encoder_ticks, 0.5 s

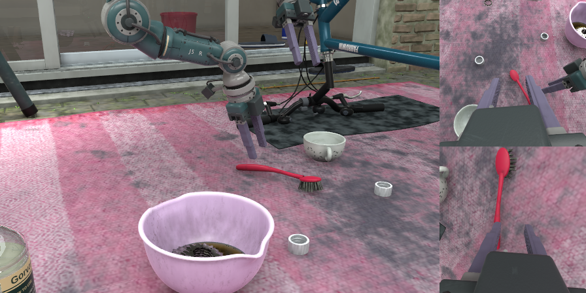R joints -13 8 -41 91 5 -56 52, 181 -9 105, 18 30 -94, -20 -92 -33, 36. L joints 50 66 -98 136 20 -41 53, 259 101 296, 39 -48 -79, -67 -74 12, 40. Torso joints 18. Camera 478 -951 470, -36 87 -35, 92 38 0
1903,2145,1584,3078,2104,1413,2645,36,2622,2799,930,3594,2274,1579,2648,40,18

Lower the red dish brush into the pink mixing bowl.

1909,2056,1573,2934,2043,1533,2678,36,2601,2832,923,3581,2236,1652,2626,40,18
